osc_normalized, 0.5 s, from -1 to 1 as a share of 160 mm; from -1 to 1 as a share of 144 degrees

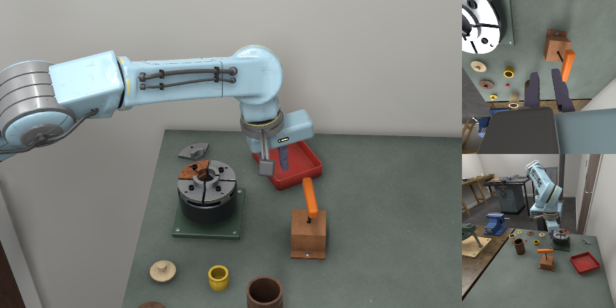R 715 210 172, 10 1 -99, 94 33 10, 19. Camera 784 -719 1058, -10 73 -68, 99 10 -5

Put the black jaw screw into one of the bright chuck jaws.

[-0.662, 0.298, -0.195, -0.012, 0.028, 0.128, 0.47]
